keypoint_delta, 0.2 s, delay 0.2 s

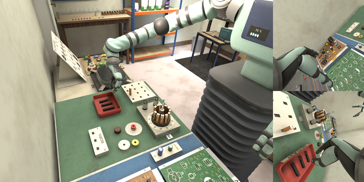R -106 466 649, -35 91 -23, 58 1 -81, 8, tips 12 25 104, 13 54 106, 6 37 61. L 263 245 188, 0 100 0, 90 0 43, 81, tips 13 10 103, 18 -89 104, 3 -90 105. Base. Camera 562, 1 59 81, 100 -2 0

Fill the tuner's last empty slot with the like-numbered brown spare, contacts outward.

R517487547535501452565503482t500500500i500500500m499500501 L499500500 B500500500
